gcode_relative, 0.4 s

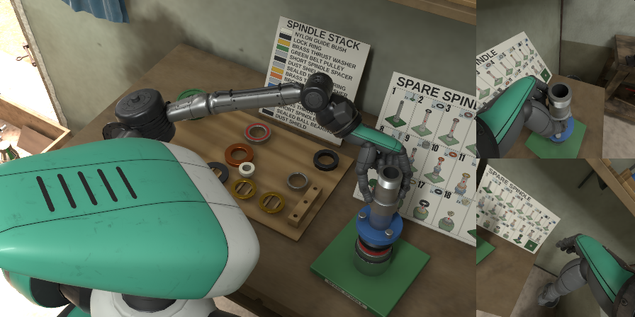R 467 -407 405, 2 0 -100, 100 3 2, 96, tips 15 -12 123, 21 106 124, 4 106 125, -13 107 122, -28 104 102. L 489 -130 241, -41 -42 -81, -71 71 -1, 30, tips 15 -15 124, 14 -74 126, 6 -45 63, -10 -43 56, -22 -42 51. Base. Camera -149 -341 1050, 51 44 -74, 61 -79 -5

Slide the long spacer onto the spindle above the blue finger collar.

T2 G91 G1 X0.3 Y-0.4 Z-39.8 A0.0 B0.1 C-1.3 S14.0
